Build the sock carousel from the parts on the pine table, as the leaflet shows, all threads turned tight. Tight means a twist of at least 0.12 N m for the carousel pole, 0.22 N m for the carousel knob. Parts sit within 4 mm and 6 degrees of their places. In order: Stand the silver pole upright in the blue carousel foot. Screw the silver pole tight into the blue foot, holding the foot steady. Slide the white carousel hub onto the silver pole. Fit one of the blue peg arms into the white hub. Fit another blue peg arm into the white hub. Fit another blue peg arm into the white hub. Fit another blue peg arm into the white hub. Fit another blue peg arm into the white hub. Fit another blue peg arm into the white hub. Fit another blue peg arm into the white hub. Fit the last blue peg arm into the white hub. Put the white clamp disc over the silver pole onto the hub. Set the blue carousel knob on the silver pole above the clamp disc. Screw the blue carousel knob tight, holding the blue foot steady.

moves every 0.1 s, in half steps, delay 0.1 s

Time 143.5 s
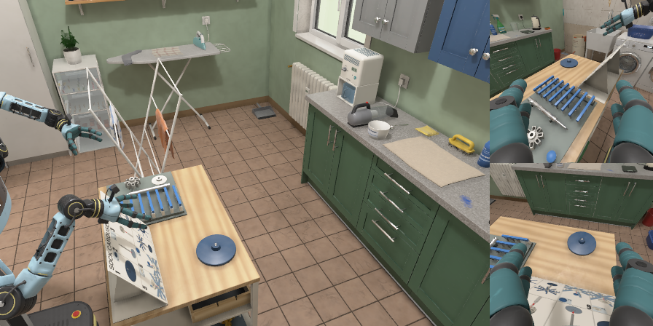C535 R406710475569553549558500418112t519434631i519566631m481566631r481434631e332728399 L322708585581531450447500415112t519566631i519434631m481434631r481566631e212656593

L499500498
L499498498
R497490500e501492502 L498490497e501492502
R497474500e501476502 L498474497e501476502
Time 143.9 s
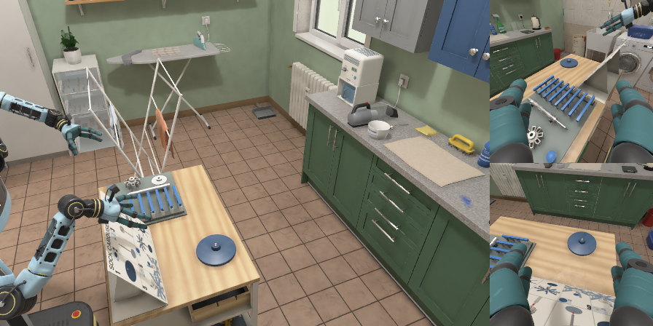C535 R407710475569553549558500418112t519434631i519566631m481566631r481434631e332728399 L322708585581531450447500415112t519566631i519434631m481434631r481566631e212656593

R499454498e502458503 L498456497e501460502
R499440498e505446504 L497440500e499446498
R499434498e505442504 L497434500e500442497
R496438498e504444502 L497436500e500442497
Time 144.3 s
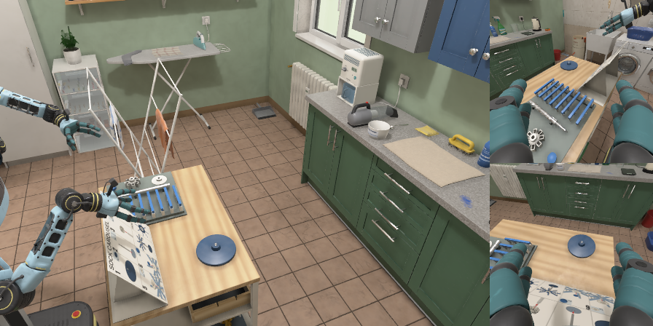C535 R407703475569553549558500418112t519434631i519566631m481566631r481434631e333722400 L322701585581531450448500415112t519566631i519434631m481434631r481566631e212650592

R496446498e501448502 L499446498e501448502
R496448498e500450500 L499448498e501450502
R499448498e500450500 L499450498e502452503
R499450498e500450500 L499450498e502450503
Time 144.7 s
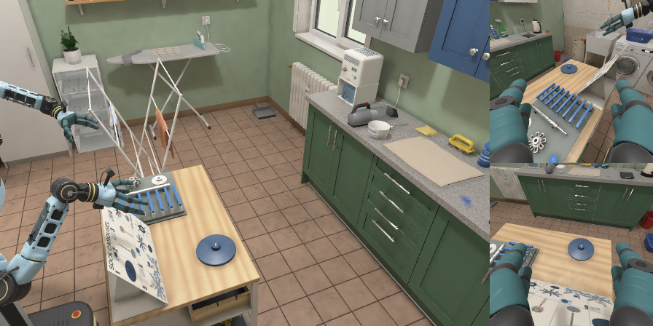C535 R406693475569553549558500418112t519434631i519566631m481566631r481434631e333713400 L322691585581531450447500415112t519566631i519434631m481434631r481566631e212641592

R499460498e496454498 L496460498e503456508
R497476500e493468497 L496474498e503470508
Le502486506
hold
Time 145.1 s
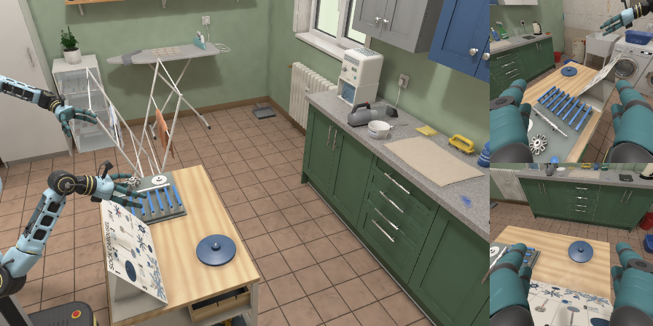C535 R406687475569553549558500418112t519434631i519566631m481566631r481434631e332705399 L322685584581531450447500415112t519566631i519434631m481434631r481566631e212633593

R499498498
L499498498
hold
hold
B500496500
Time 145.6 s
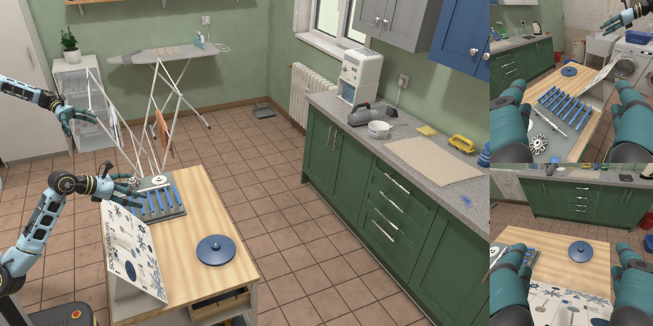C535 R407687475569553549558500418112t519434631i519566631m481566631r481434631e332704399 L322685585581531450447500415112t519566631i519434631m481434631r481566631e212633593

B500490501
B500481503
B500473504
B500464505
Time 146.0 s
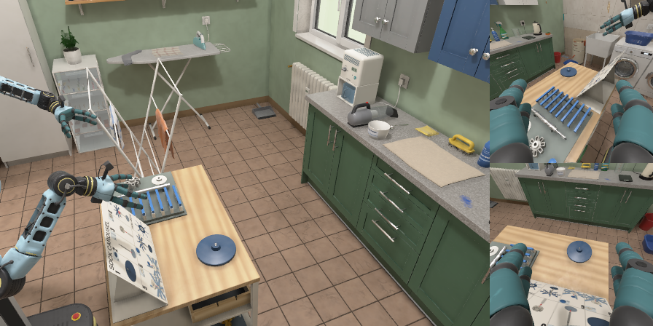C535 R408687472569553549558500419112t519434631i519566631m481566631r481434631e334704396 L323685581581530450448500415112t519566631i519434631m481434631r481566631e213633589

B501457505
B501450506
B501445507
B500440508
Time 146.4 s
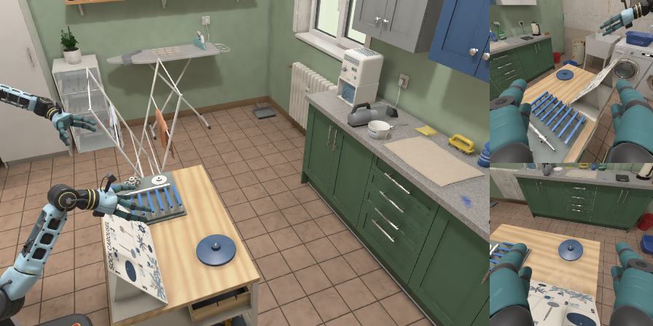C535 R415687457568553550559500420112t519434631i519566631m481566631r481434631e341704381 L328685564582531452449500414112t519566631i519434631m481434631r481566631e217632573

B501436508
B501433509
B501430509
B500429509
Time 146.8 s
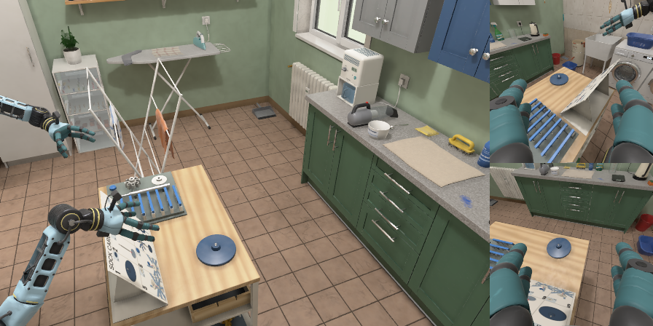C535 R425687436567553552561500421112t519434631i519566631m481566631r481434631e353704360 L335685542583531454451500413112t519566631i519434631m481434631r481566631e224632548

B501429509
B501431509
B501433509
B500436508
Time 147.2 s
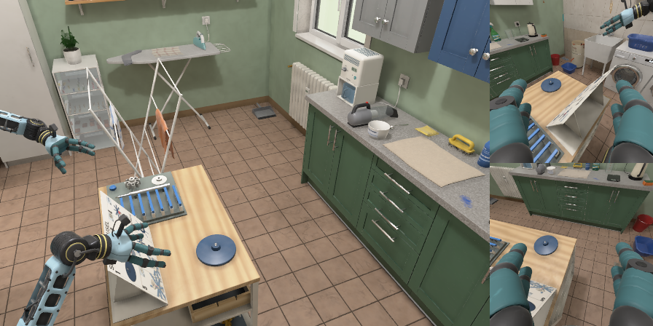C535 R437687413565553554563500423112t519434631i519566631m481566631r481434631e366704336 L345685516584531456454500411112t519566631i519434631m481434631r481566631e233633520

B501440508
B501445507
B501451506
B500458505
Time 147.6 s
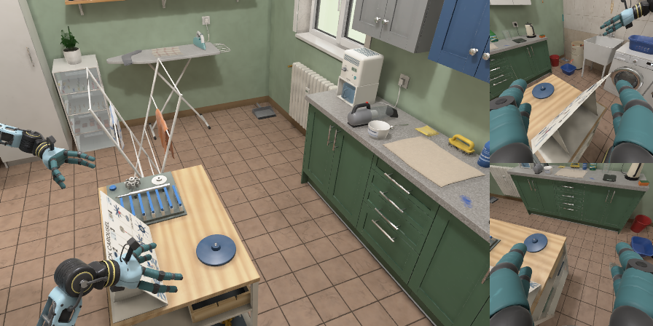C535 R447687395564553555565500424112t519434631i519566631m481566631r481434631e379704315 L353685496585531458456500410112t519566631i519434631m481434631r481566631e241633497

B500465505
B500473504
B500481503
B500490501
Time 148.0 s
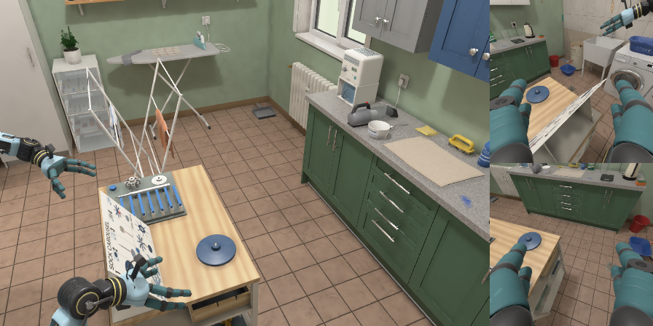C535 R453687384564553556566500425112t519434631i519566631m481566631r481434631e386704303 L357685484586531459457500410112t519566631i519434631m481434631r481566631e246633483

hold
hold
hold
hold
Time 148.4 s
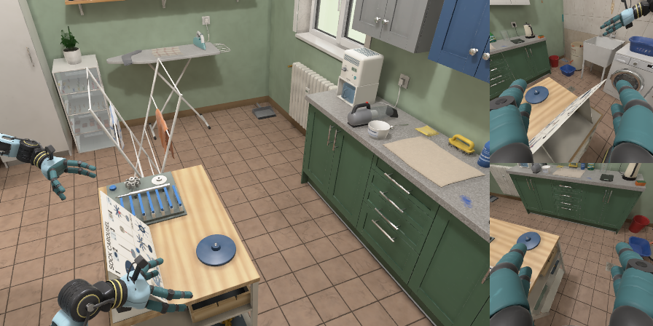C535 R453687384563553556566500425112t519434631i519566631m481566631r481434631e387704301 L357685484586531459457500410112t519566631i519434631m481434631r481566631e247633480

hold
hold
B500499502
B500495507
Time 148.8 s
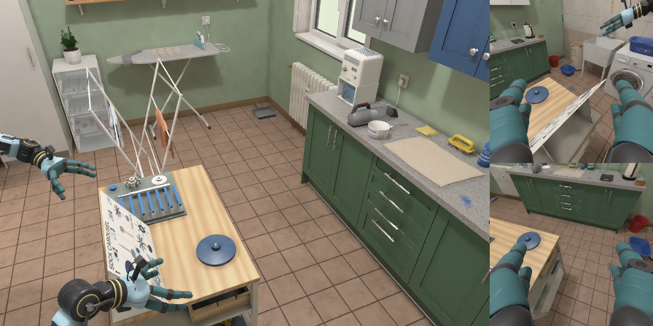C535 R453687384564553556566500425112t519434631i519566631m481566631r481434631e387704301 L357685484586531459457500410112t519566631i519434631m481434631r481566631e247632480

B500489514
B501483522
B501477530
B502471538
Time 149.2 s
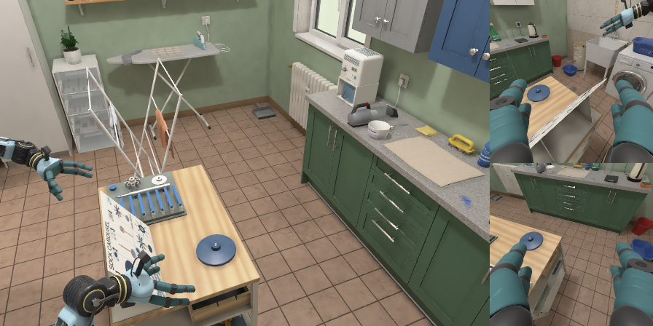C535 R455687388561553559570500428112t519434631i519566631m481566631r481434631e392704301 L354685483588530463461500408112t519566631i519434631m481434631r481566631e245632475

B502465545
B503461552
B503456558
B504452564
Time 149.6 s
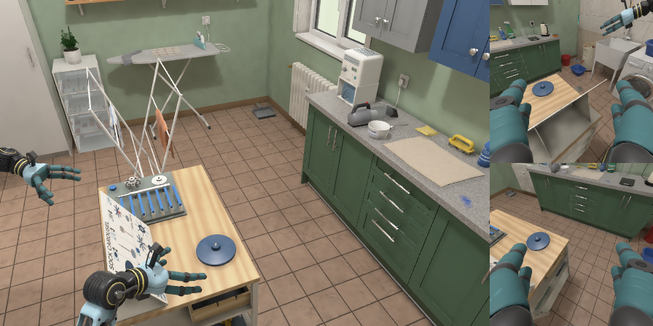C535 R459687396552553567578500438112t519434631i519566631m481566631r481434631e407704302 L347685477592531475474500404112t519566631i519434631m481434631r481566631e240632457

B504447569
B505444574
B506441578
B506438581
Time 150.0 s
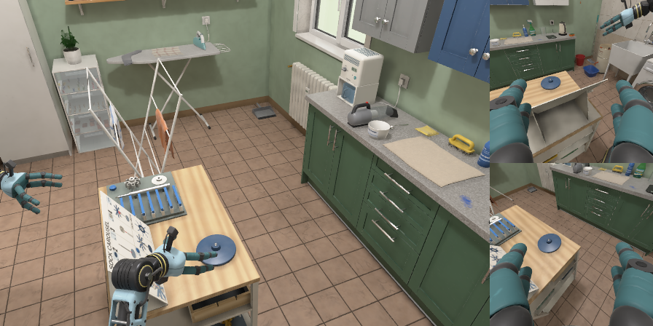C535 R464687410538553576589500455112t519434631i519566631m481566631r481434631e431704307 L337685467595531494494500400112t519566631i519434631m481434631r481566631e237633427

B506436584
B507434587
B507433588
B507433589
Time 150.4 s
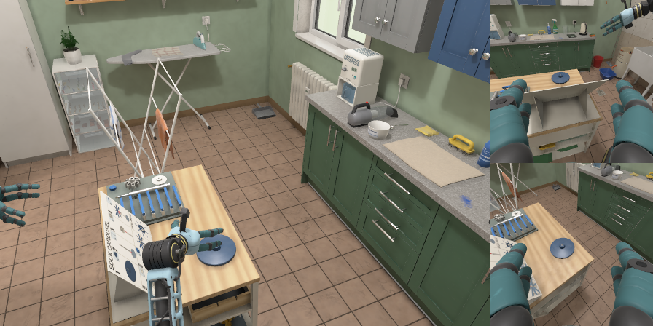C535 R465687429519553583598500478112t519434631i519566631m481566631r481434631e457704321 L329685453594531517518500402112t519566631i519434631m481434631r481566631e241633391

B507433589
B507433588
B507434586
B507436584
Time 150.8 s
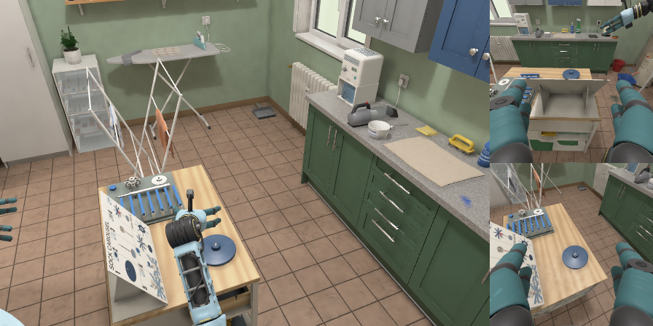C535 R462687447497553585600500503112t519434631i519566631m481566631r481434631e481704341 L324685437586531540542500409112t519566631i519434631m481434631r481566631e254633354

B506439582
B505441578
B505444574
B505448569
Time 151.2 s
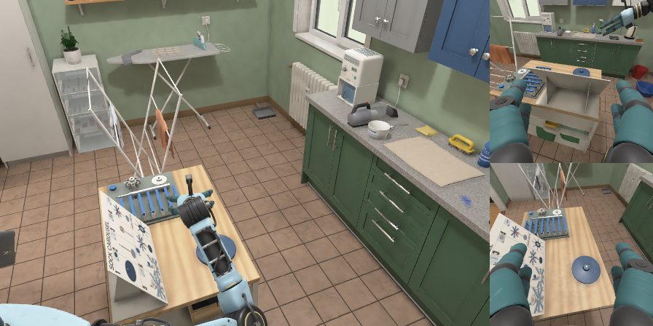C535 R455687463478553582597500526112t519434631i519566631m481566631r481434631e498704365 L323685422575531559562500421112t519566631i519434631m481434631r481566631e274633325

B504452564
B503456558
B503461551
B502466544
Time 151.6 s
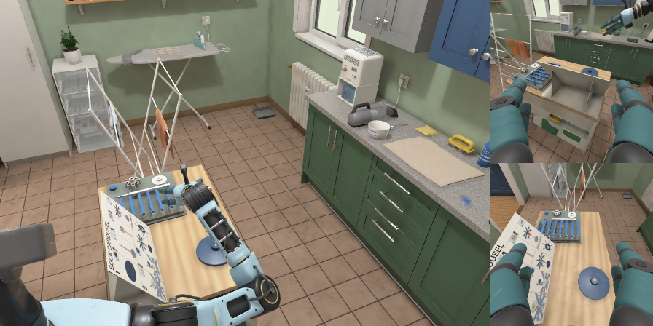C535 R447687475464553577590500543112t519434631i519566631m481566631r481434631e508704386 L325685410563531571575500434112t519566631i519434631m481434631r481566631e295633305

B502472537
B501477530
B501483522
B500489514
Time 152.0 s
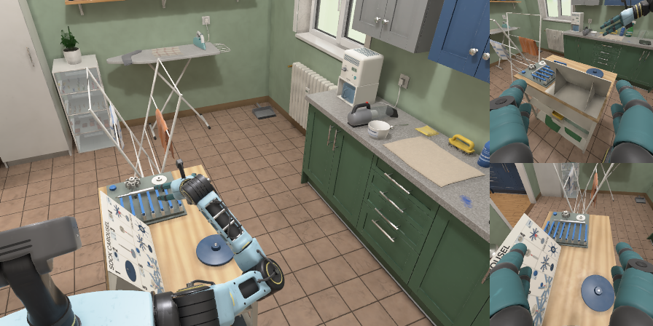C535 R442687480456553573586500552112t519434631i519566631m481566631r481434631e511704399 L327685404556531577581500441112t519566631i519434631m481434631r481566631e309633295

B500495507
B500496503
B499491503
B499483505
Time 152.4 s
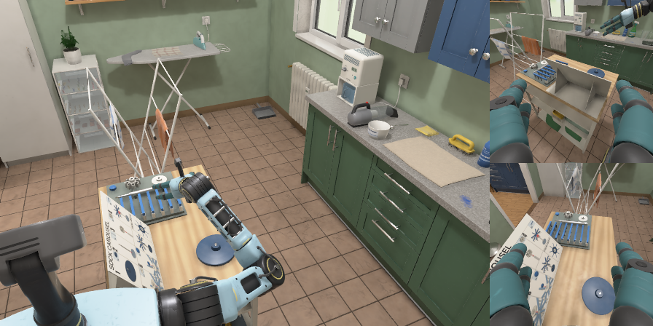C535 R441687481455553572585500553112t519434631i519566631m481566631r481434631e512704403 L327685402554531578582500443112t519566631i519434631m481434631r481566631e313632293

B498476508
B497468511
B497461514
B497455516
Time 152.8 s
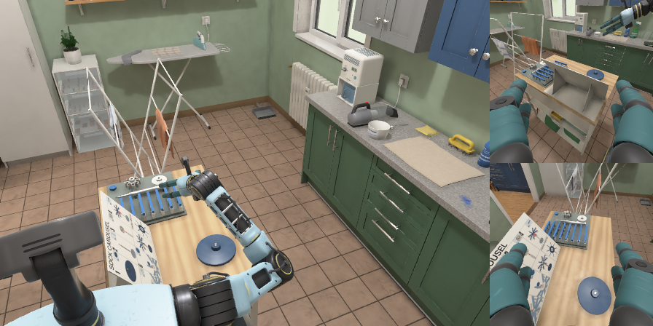C535 R447687484453553570583500555112t519434631i519566631m481566631r481434631e520704406 L336685402552531580584500445112t519566631i519434631m481434631r481566631e322632292

B496449518
B496444519
B496439521
B496436522
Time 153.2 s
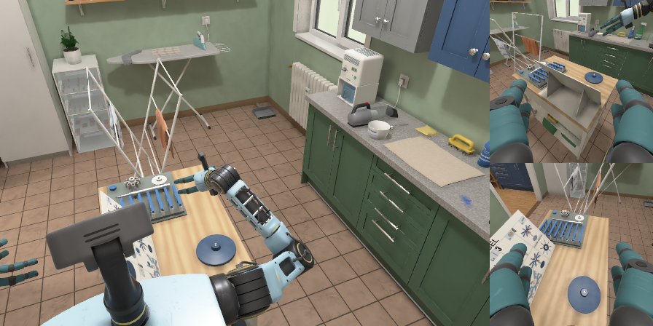C535 R459687490449553568580500560112t519434631i519566631m481566631r481434631e535704416 L352685402548531582586500450112t519566631i519434631m481434631r481566631e344632292

B495433524
B495430524
B495428525
B495428525
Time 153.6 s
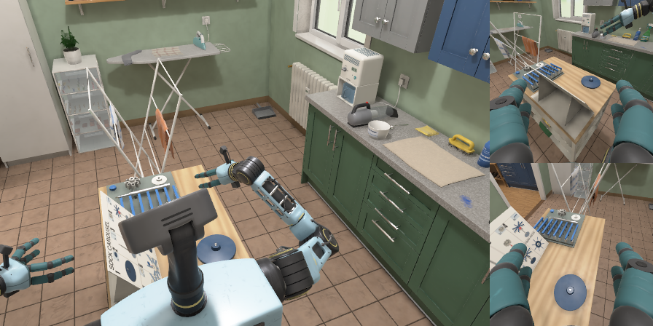C535 R476687498445553564576500565112t519434631i519566631m481566631r481434631e555704429 L374685404542531585590500456112t519566631i519434631m481434631r481566631e372633293

B495429525
B495430524
B496431524
B496434523
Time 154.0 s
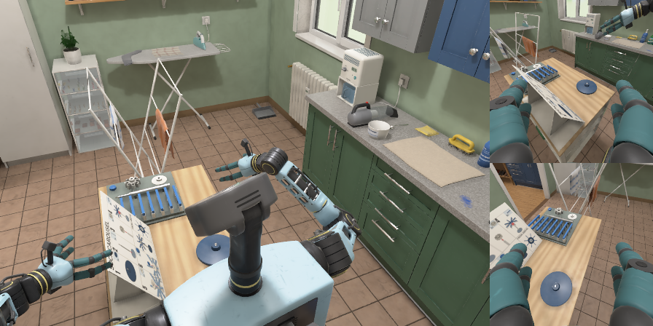C535 R492687509440553560571500570112t519434631i519566631m481566631r481434631e576704446 L397685407536531588592500462112t519566631i519434631m481434631r481566631e403633297

B496437522
B495442520
B496447518
B496453516
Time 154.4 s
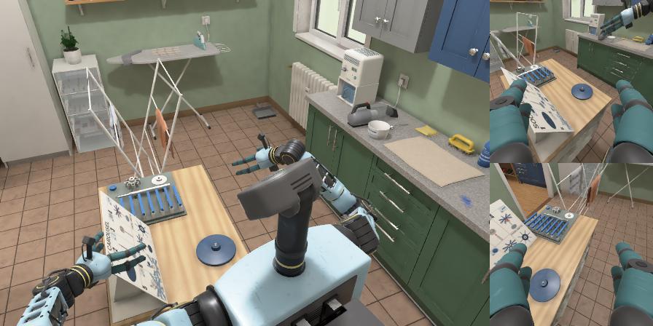C535 R505687519437553556567500574112t519434631i519566631m481566631r481434631e593704461 L417685412531531590595500468112t519566631i519434631m481434631r481566631e430633302

B497458515
B497465513
B498472510
B498480507
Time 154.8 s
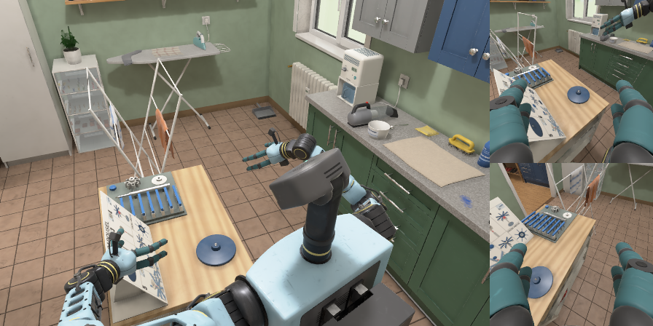C535 R513687525434553554564500577112t519434631i519566631m481566631r481434631e604704472 L430685415527531591596500472112t519566631i519434631m481434631r481566631e448633306

B499487504
B500494502
B500496504
B499492510
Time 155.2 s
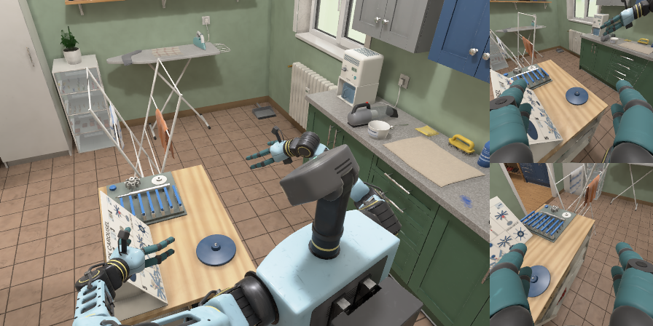C535 R515687527434553553563500578112t519434631i519566631m481566631r481434631e608704476 L433685416526531592596500473112t519566631i519434631m481434631r481566631e454633308

B498486519
B497479527
B496473534
B495467541
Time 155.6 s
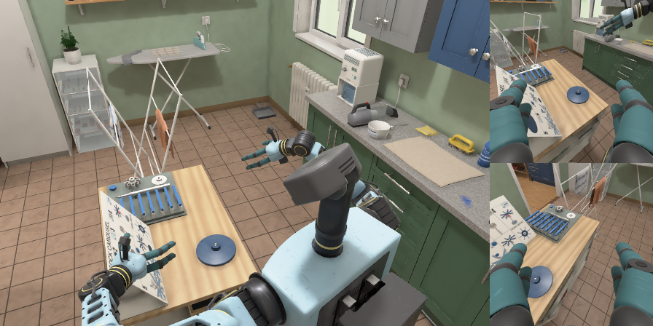C535 R511687527431553549558500581112t519434631i519566631m481566631r481434631e607704481 L435685411521531593598500478112t519566631i519434631m481434631r481566631e462632306

B495463548
B495458555
B495453561
B494448567
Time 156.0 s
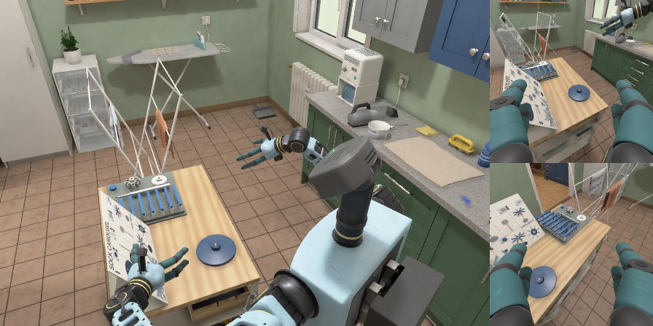C535 R503687528425553539546500589112t519434631i519566631m481566631r481434631e605704495 L445685403507531595600500493112t519566631i519434631m481434631r481566631e485633302

B494443572
B494440576
B494437580
B494435583
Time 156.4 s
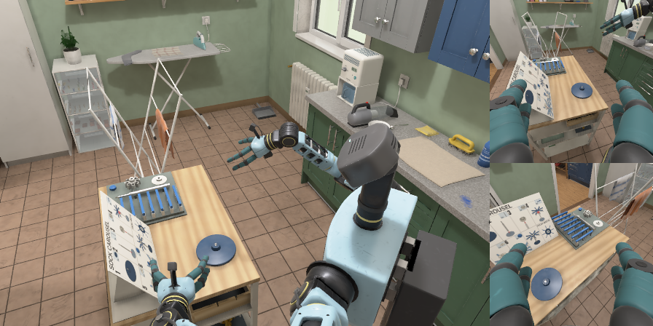C535 R492687528418553522527500596112t519434631i519566631m481566631r481434631e598704516 L461685393487531594599500513112t519566631i519434631m481434631r481566631e519632302

B494433586
B494432587
B494431588
B494430589
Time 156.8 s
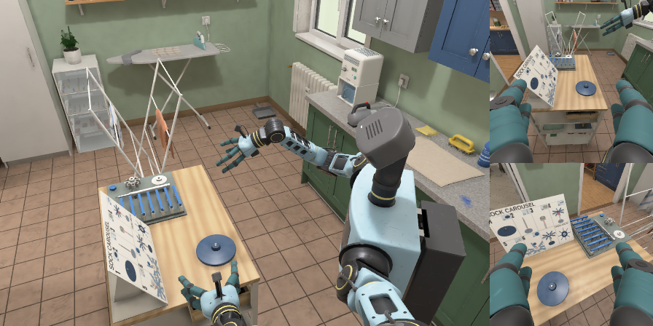C535 R478687524415553502502500600112t519434631i519566631m481566631r481434631e585704538 L481685385465531588593500537112t519566631i519434631m481434631r481566631e559633311

B494431589
B493432587
B493433585
B494435583
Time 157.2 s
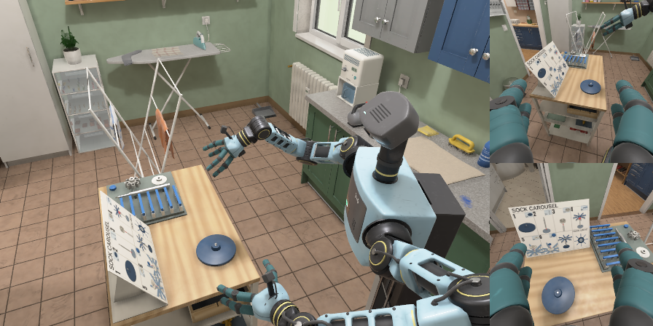C535 R466687517418553481477500597112t519434631i519566631m481566631r481434631e566704557 L504685383444531577581500559112t519566631i519434631m481434631r481566631e598633331

B495438580
B494441575
B494444571
B494448566
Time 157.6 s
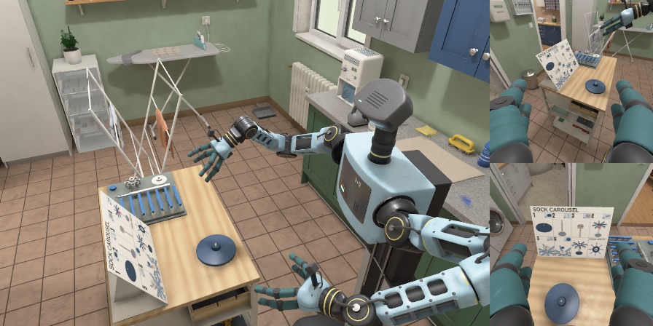C535 R457687508424553463456500590112t519434631i519566631m481566631r481434631e545704569 L523685386428531562565500576112t519566631i519434631m481434631r481566631e627633357

B495453560
B495458553
B495463547
B496469541
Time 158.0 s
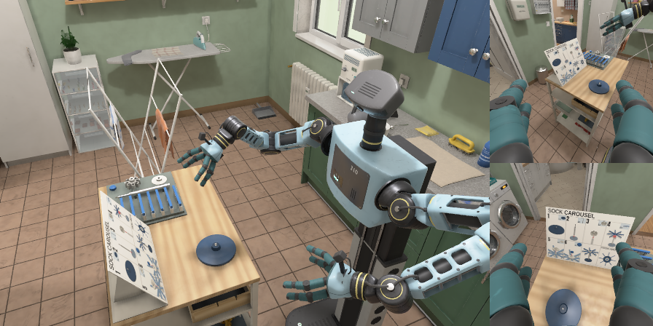C535 R451687500431553450442500581112t519434631i519566631m481566631r481434631e527704575 L537685391419531549552500586112t519566631i519434631m481434631r481566631e645633381

B497475533
B497480525
B498486517
B499493510
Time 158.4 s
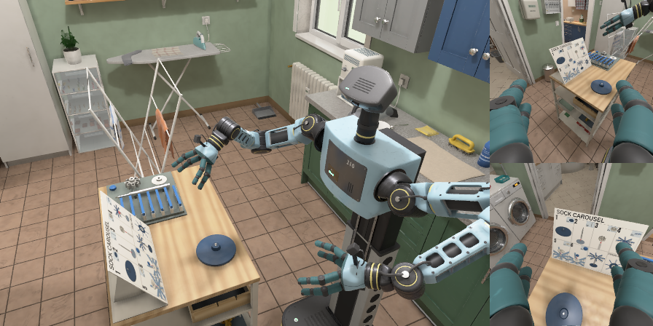C535 R449687496436553444435500576112t519434631i519566631m481566631r481434631e516704578 L544685395415531542544500590112t519566631i519434631m481434631r481566631e654633396

B499496504
B499493504
B498485508
B497476513
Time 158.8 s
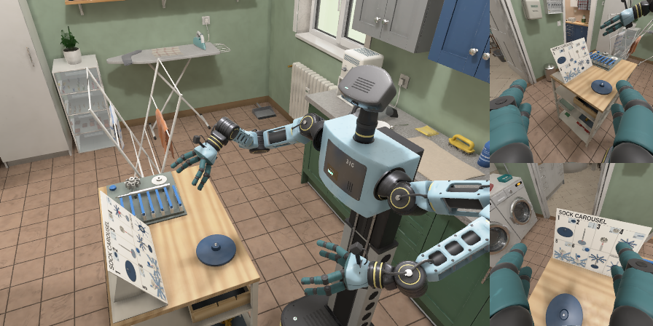C535 R449687494437553444433500574112t519434631i519566631m481566631r481434631e514704578 L545685395414530540542500591112t519566631i519434631m481434631r481566631e655633400

B495467518
B495460522
B494453526
B493447529
